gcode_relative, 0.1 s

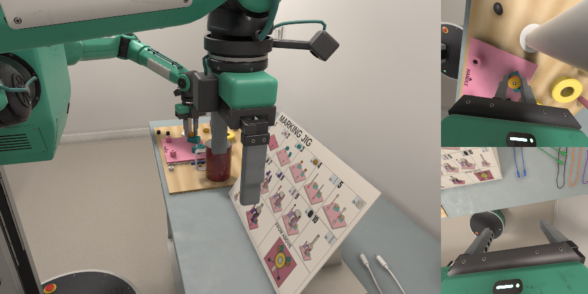R 424 -548 384, 0 0 -100, 0 -100 0, 110. L 532 285 59, 0 0 -100, 98 20 0, 27. Base. Camera 313 -871 579, 26 86 -44, 96 -28 2

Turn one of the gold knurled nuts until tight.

T2 G91 G1 X-0.9 Y-0.1 Z0.0 A0.0 B0.0 C-12.2 S20.8
